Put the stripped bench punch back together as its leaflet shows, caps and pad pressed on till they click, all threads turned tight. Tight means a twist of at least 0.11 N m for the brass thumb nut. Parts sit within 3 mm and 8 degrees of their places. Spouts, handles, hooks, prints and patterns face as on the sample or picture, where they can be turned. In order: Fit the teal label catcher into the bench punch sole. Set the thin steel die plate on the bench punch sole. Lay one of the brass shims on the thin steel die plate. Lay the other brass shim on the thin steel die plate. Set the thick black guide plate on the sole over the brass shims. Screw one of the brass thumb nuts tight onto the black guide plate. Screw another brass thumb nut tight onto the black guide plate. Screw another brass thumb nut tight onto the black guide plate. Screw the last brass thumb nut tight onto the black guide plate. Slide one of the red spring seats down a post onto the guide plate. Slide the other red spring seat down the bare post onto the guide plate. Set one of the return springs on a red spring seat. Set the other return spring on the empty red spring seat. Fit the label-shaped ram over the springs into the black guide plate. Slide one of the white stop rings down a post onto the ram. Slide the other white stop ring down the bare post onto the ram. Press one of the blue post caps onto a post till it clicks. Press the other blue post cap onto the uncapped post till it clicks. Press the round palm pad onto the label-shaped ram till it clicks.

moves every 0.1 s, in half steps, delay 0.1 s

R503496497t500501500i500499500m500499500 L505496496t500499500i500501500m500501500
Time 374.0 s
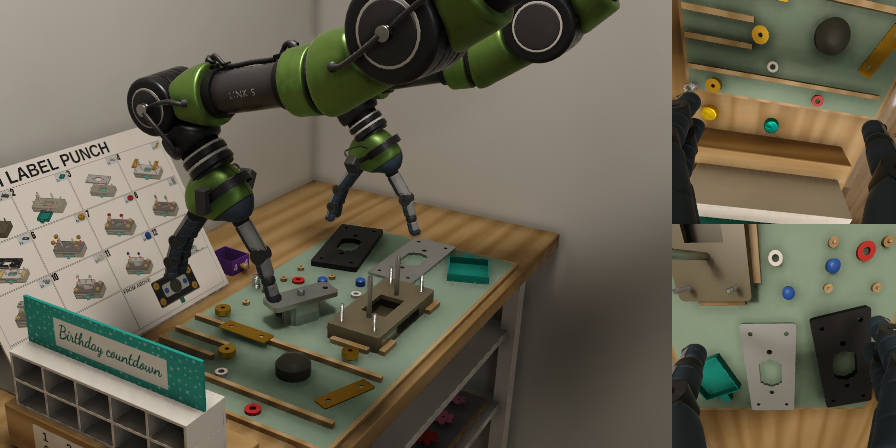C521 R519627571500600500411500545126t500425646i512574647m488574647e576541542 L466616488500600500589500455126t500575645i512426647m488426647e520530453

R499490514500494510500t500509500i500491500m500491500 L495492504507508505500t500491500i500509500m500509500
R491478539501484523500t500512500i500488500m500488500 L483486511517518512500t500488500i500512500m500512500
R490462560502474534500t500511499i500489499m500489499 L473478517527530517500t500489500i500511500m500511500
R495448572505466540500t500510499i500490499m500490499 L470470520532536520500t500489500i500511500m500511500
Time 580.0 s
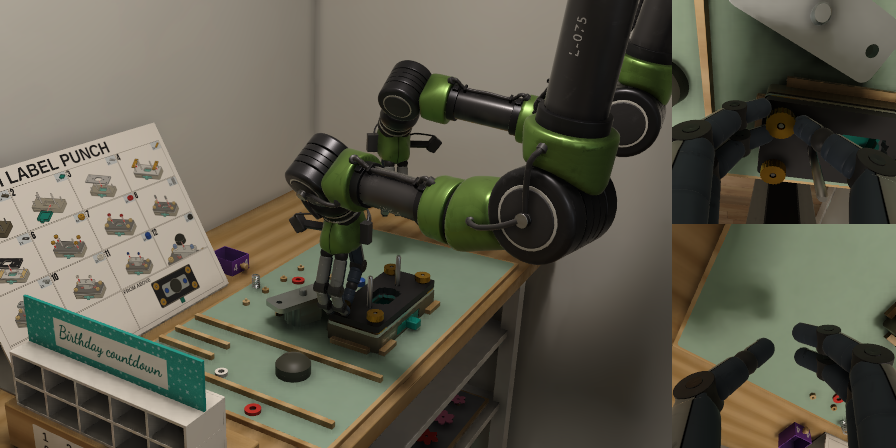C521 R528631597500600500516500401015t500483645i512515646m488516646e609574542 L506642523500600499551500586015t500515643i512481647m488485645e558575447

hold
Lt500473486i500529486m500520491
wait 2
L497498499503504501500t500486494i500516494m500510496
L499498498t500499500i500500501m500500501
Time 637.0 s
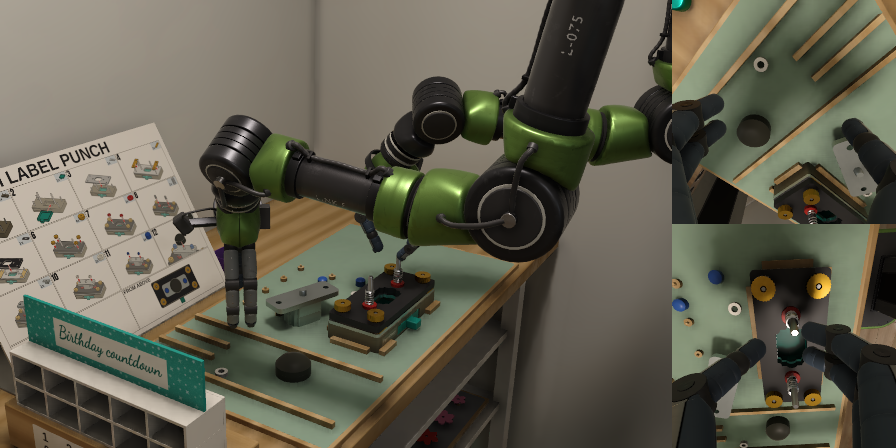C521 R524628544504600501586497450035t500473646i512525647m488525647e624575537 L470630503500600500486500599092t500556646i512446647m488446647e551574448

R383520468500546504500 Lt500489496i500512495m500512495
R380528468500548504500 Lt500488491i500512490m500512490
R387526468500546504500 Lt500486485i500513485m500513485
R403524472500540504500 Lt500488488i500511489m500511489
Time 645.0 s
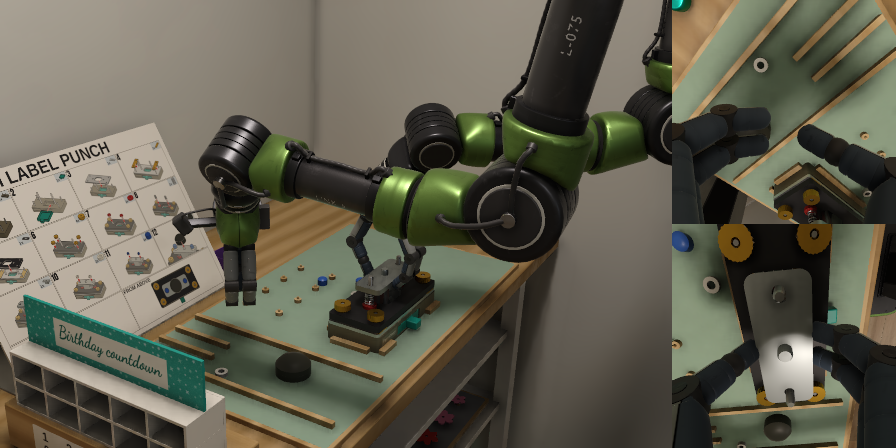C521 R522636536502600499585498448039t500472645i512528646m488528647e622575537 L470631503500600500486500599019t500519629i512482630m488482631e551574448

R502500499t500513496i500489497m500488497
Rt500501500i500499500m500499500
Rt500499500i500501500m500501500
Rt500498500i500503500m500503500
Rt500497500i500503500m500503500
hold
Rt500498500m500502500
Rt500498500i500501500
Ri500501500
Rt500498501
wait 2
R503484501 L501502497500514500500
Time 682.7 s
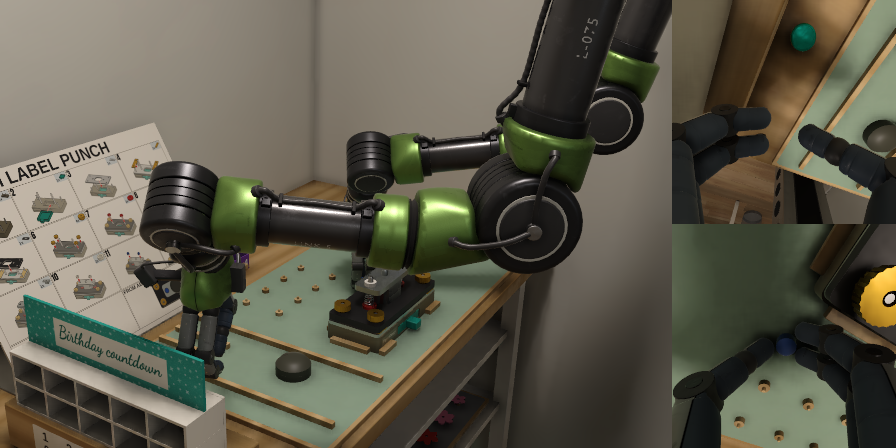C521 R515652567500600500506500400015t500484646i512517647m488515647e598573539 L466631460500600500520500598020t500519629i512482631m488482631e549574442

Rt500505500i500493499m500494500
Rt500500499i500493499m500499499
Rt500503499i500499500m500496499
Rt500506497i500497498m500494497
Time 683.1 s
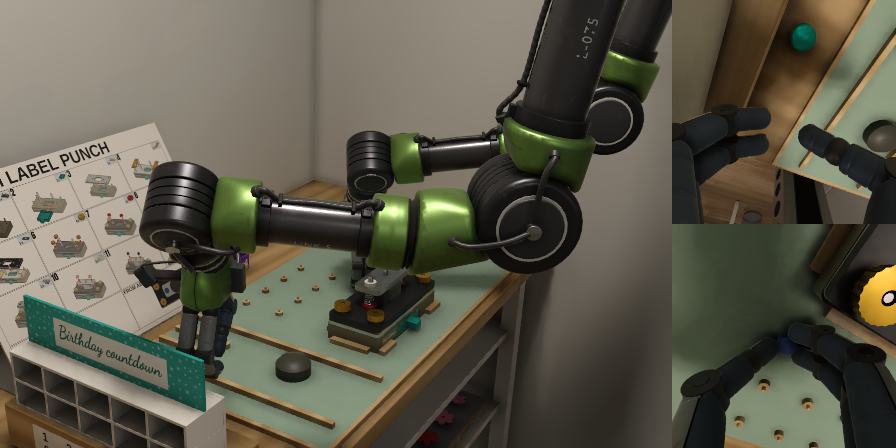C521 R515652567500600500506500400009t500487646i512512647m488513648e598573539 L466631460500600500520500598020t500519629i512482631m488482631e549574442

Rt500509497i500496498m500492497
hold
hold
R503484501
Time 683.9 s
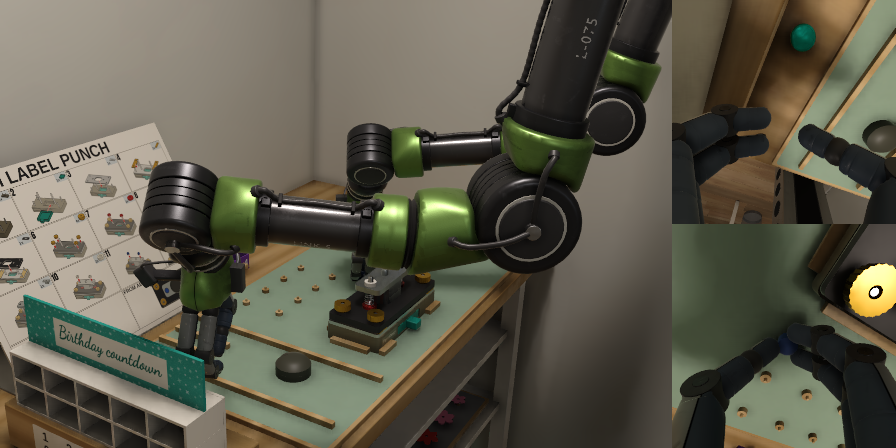C521 R514647567500600500506500400007t500488645i512511647m488512647e600573539 L466631461500600500520500598020t500519629i512482631m488482631e549574442

R507420419
R506426391
R509430375
R508434371
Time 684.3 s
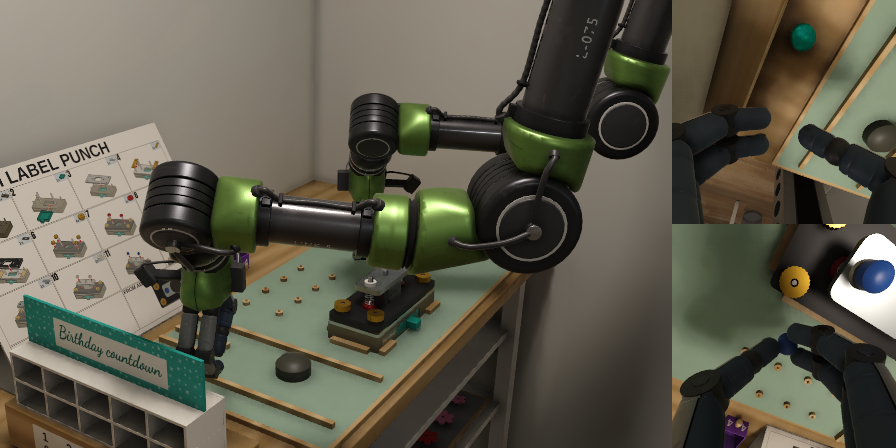C521 R515634555500600501506501400007t500488645i512511647m488512647e603574537 L466631461500600500520500598020t500519629i512482631m488482631e549574442

R509438373
R507444388
R507456407
R506482440
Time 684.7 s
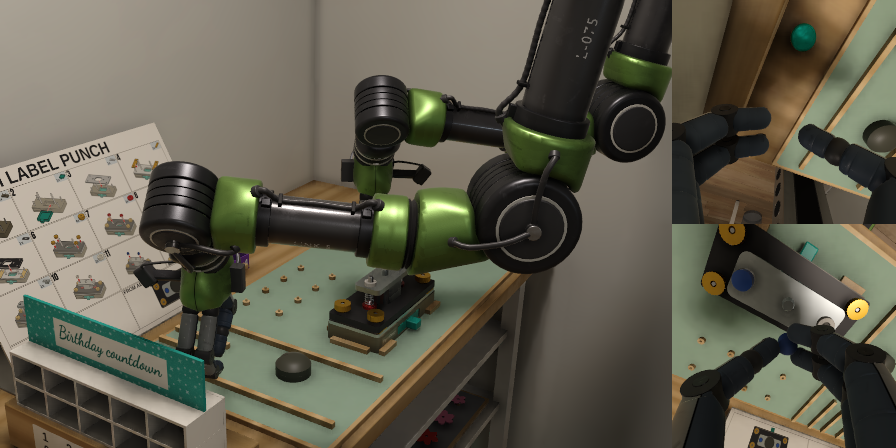C521 R516623534500600501506501400007t500488645i512511647m488512647e602573533 L466631460500600500520500598020t500519629i512482631m488482631e549574442

R505506469
R504514491
hold
hold
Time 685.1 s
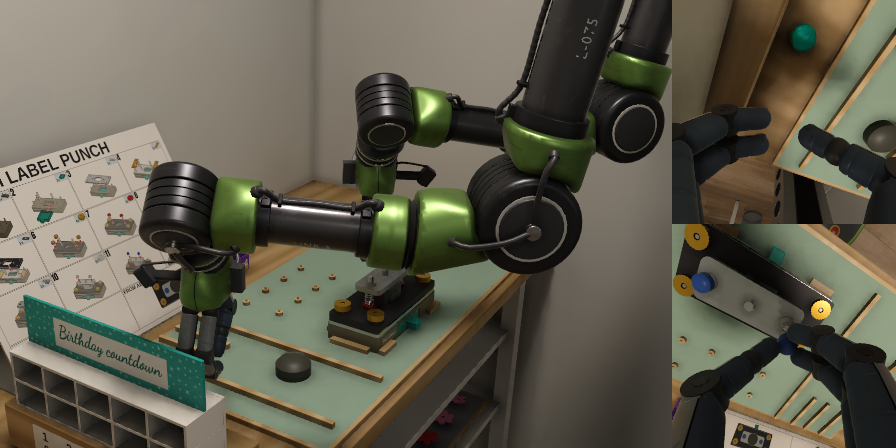C521 R516622526500600501506501400007t500488645i512511647m488512647e601573531 L466631460500600500520500598020t500519629i512482631m488482631e549574442

hold
hold
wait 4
R505510501
R507520500499500503500
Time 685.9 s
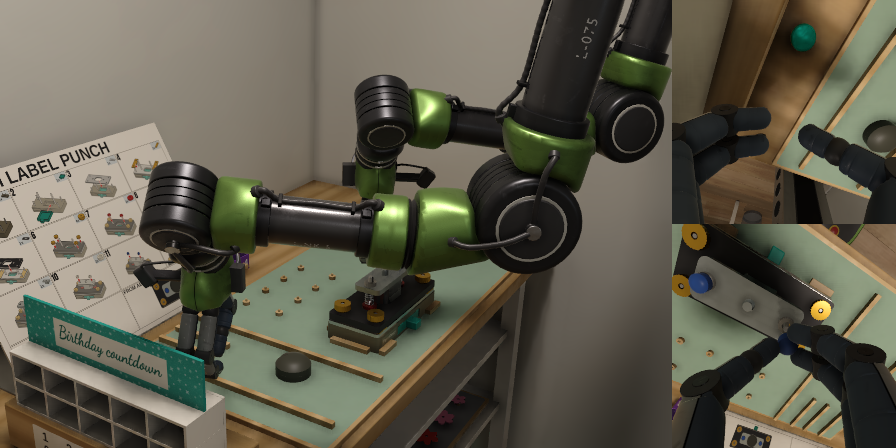C521 R516622526500600500506500400007t500488645i512511647m488512647e601573531 L466631460500600500520500598020t500519629i512482631m488482631e549574442

R507532500
R505536501
R503532501
R503524501
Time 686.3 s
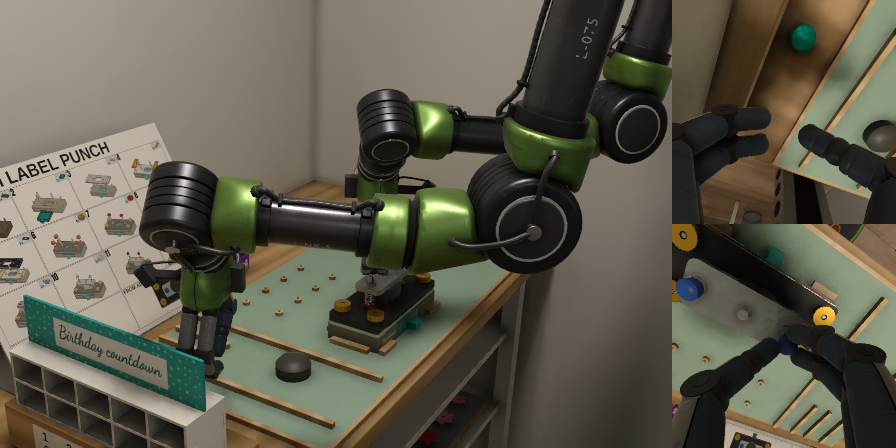C521 R517628526499600500506500400007t500488645i512511647m488512647e602573531 L466631460500600500520500598020t500519629i512482631m488482631e549574442

hold
R503506501
hold
hold
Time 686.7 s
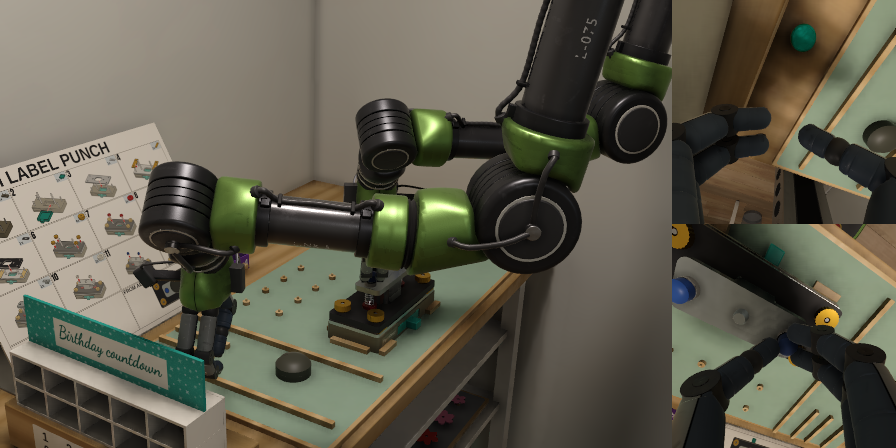C521 R517630526499600500506500400007t500488645i512511647m488512647e602573531 L466631460500600500520500598020t500519629i512482631m488482631e549574442

Rt500503499i500497499m500497499
Rt500501500i500500501m500499500
Rt500499500i500502500m500501500
Rt500497500i500503500m500503500
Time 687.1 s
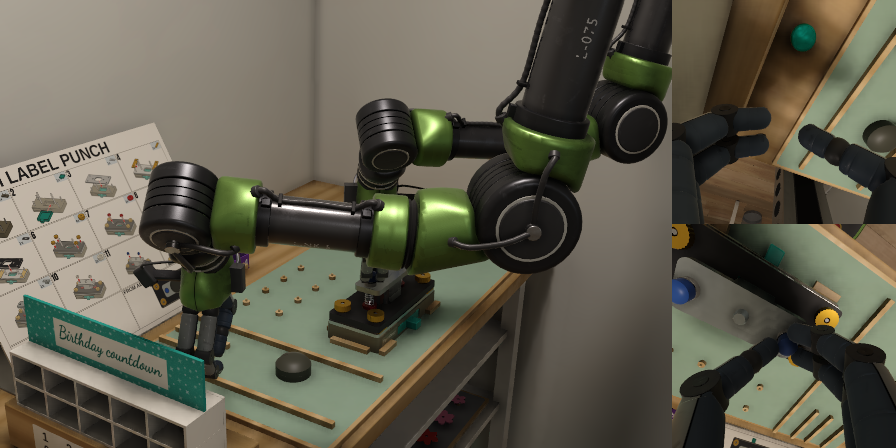C521 R517630526499600500506500400008t500487646i512512647m488513647e602573532 L466631460500600500520500598020t500519629i512482631m488482631e549574442

Rt500496500i500504500m500504500
Rt500496500i500504500
hold
hold
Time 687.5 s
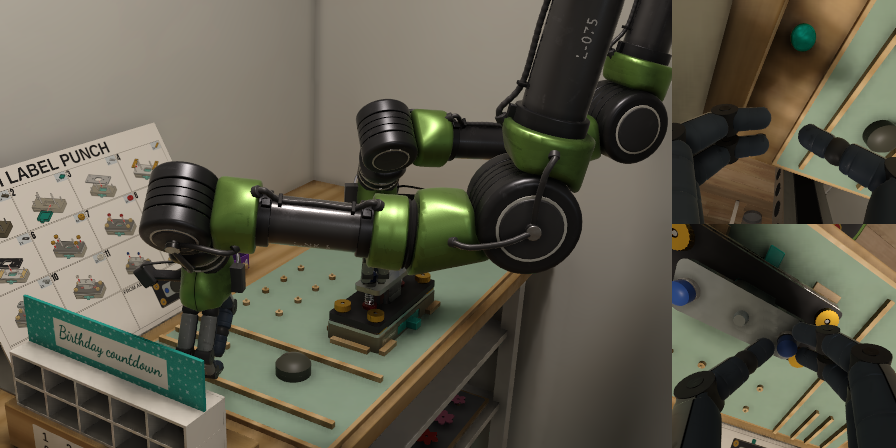C521 R517630526499600500506500400017t500482646i512516647m488517647e602573532 L466631460500600500520500598020t500519629i512482631m488482631e549574442

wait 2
R503494501
R502488499
R501482497499500498500
R501480497
R501482497
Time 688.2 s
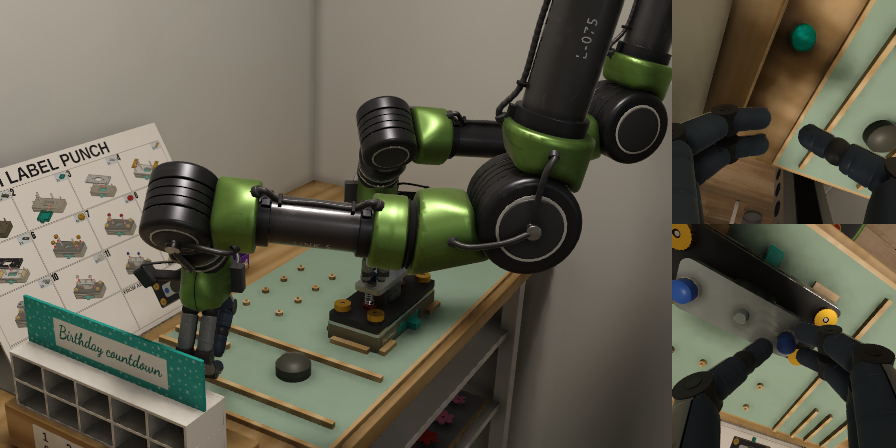C521 R517629526499600500506500400018t500482646i512517647m488517647e602573531 L466631460500600500520500598020t500519629i512482631m488482631e549574442

hold
R503494501
hold
Rt500506500i500494500m500493500
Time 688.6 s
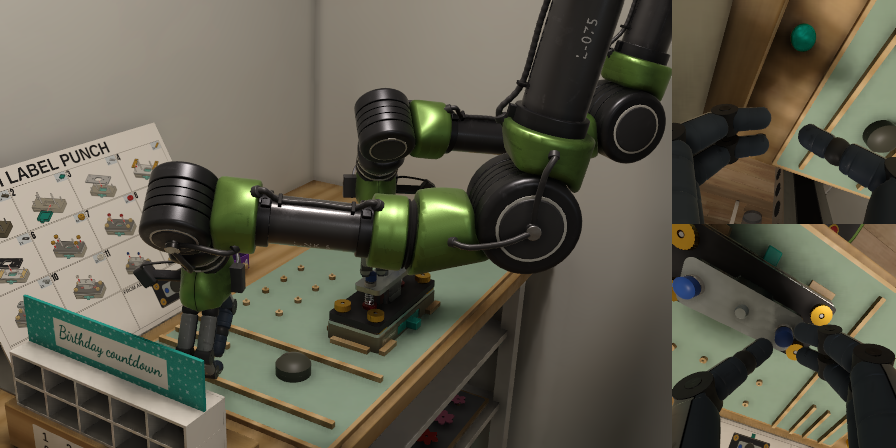C521 R517627526500600500506500400018t500482646i512517647m488517647e601573531 L466631460500600500520500598020t500519629i512482631m488482631e549574442

hold
Rt500506500i500494500m500493499
Rt500506500i500494500m500493499
Rt500506500i500494500m500494500
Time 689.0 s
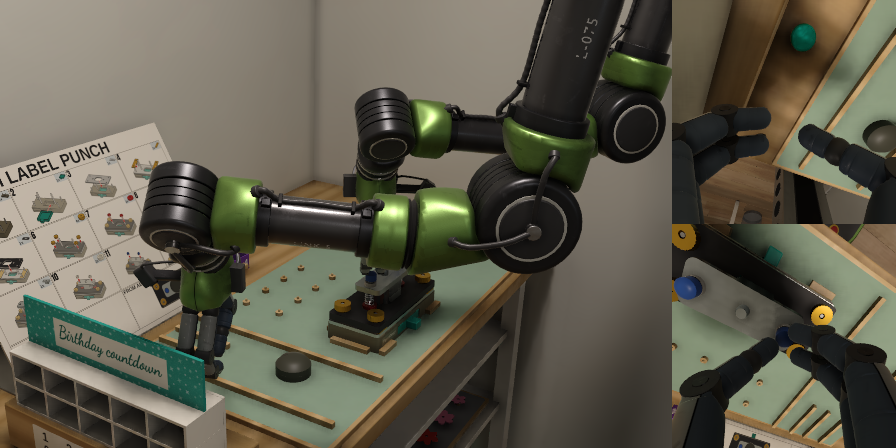C521 R517626526500600500506500400007t500488646i512511647m488511647e601573531 L466631460500600500520500598020t500519629i512482631m488482631e549574442

Rt500506500i500494500m500495500
R503504501t500509496i500493497m500493497
R503512501t500519489i500485492m500485492
R502520503t500522486i500481490m500482490
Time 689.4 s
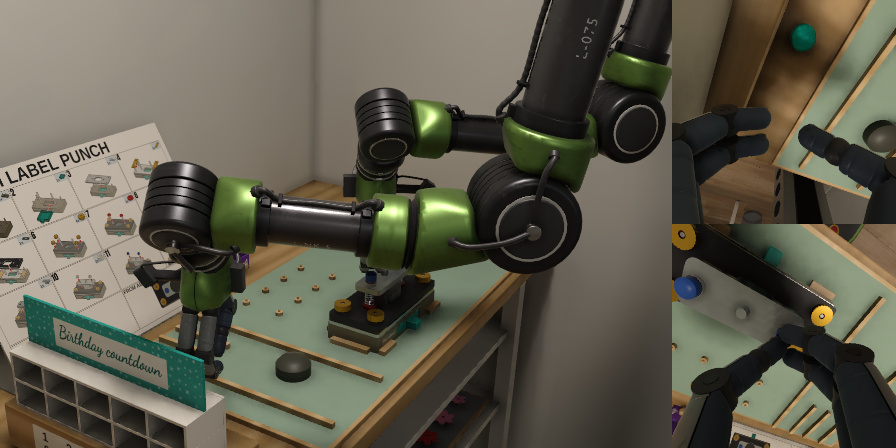C521 R517627526500600500506500400000t500495645i512505647m488505647e601573531 L466631460500600500520500598020t500519629i512482631m488482631e549574442

R502526503t500522486i500481490m500481490
R502532503t500526482i500477487m500477487
R504536502499500498500t500524483i500479487m500479487
R504538500t500522485i500481488m500481488
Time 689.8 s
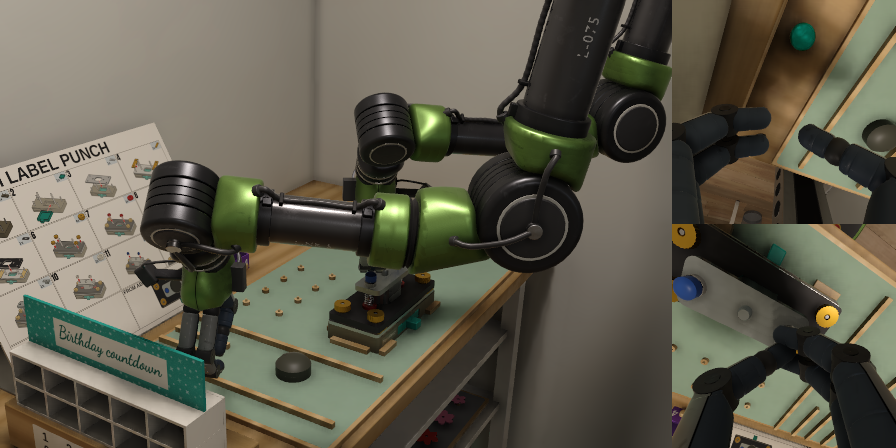C521 R516628527499600500506500400000t500501640i512500644m488500644e601573531 L467631461500600500520500598020t500519629i512482631m488482631e549574443

Rt500519486i500483489m500483489
R505528492t500517488i500484490m500484490
R505518490i500485491m500485491
R504506488t500516490
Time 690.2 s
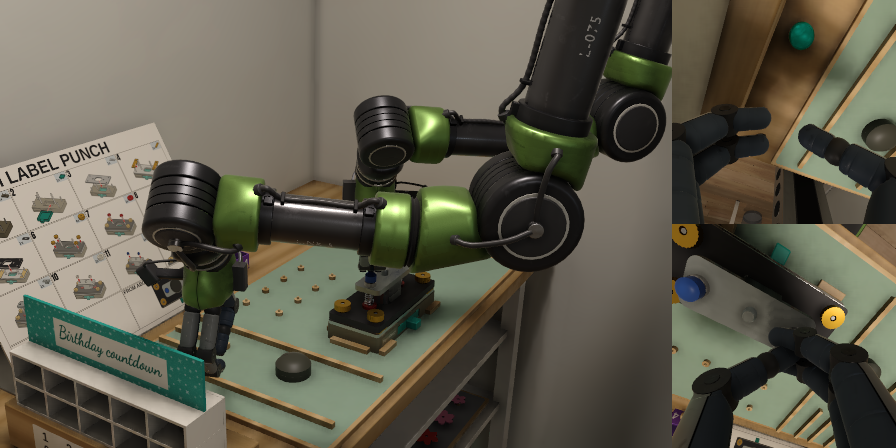C521 R516630528500600500506500400000t500504636i512497642m488497642e601573532 L467631461500600500520500598020t500519629i512482631m488482631e549574443

R505492485t500516489i500486492m500486492
R505484485i500487492
R504476491t500514490i500489494m500489494
R503476498t500511492i500492496m500492496
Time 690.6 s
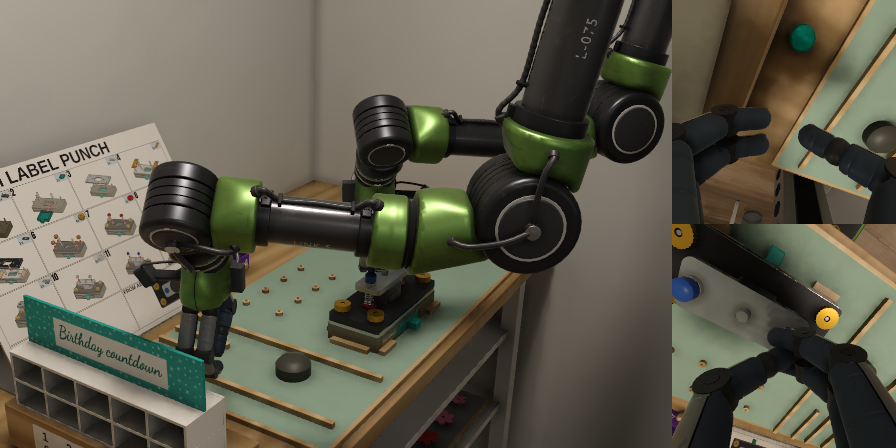C521 R517629526501600499506499400000t500504637i512496642m488496642e601573531 L466631461500600500520500598020t500519629i512482631m488482631e549575442

Rt500497499i500505502m500505502
R504494502t500480505i500519506m500519506
Rt500475506i500524507m500524507
Rt500477506
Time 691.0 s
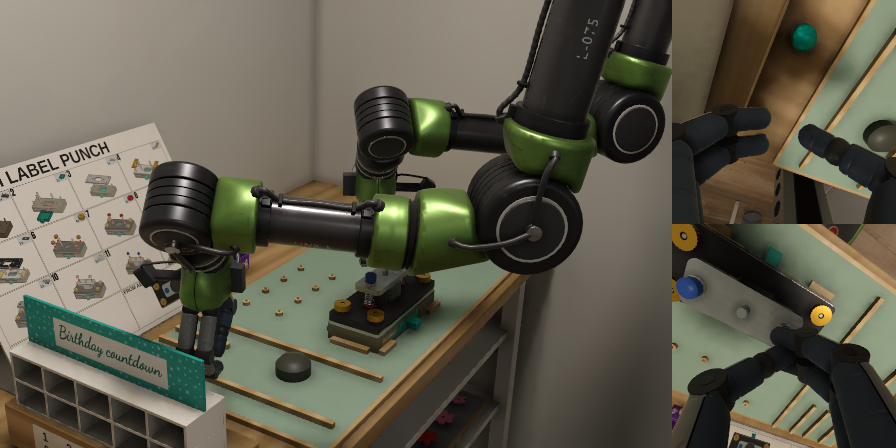C521 R517626526501600500506499400000t500500637i512499643m488499643e601573531 L466631460500600500520500598020t500519629i512482631m488482631e549574442

Rt500488503i500511502m500511502
Rt500497501
Rt500501501i500500499m500500499
Ri500499499m500499499
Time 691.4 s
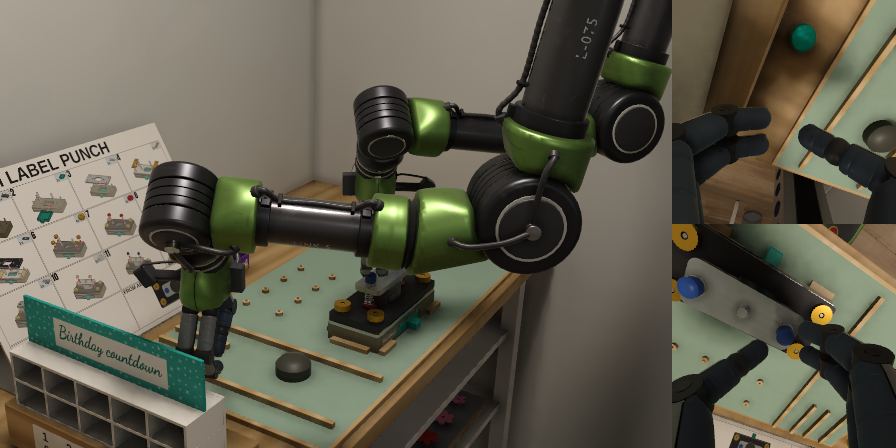C521 R517626526501600500506499400025t500478643i512520649m488520649e601573531 L466631460500600500520500598020t500519629i512482631m488482631e549574442

Rt500502501
Ri500499499m500499499
Ri500499499m500499499
hold
Rt500501501
Rm500499500
Ri500499500
Rt500501500
hold
R502496499t500496500i500504500m500504500
R498490497500496500500t500488500i500512499m500512499
